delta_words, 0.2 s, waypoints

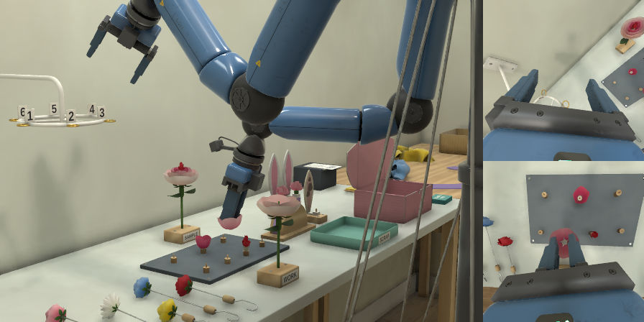R -25 389 1606, -28 95 12, 39 0 92, 22. L -267 51 1555, -51 72 47, 84 53 9, 94. Base. Camera 1296, 0 16 99, 100 0 0

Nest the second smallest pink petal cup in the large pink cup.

R right 14 up 48 near 11 cw 1 open 2 L right 0 B500500500
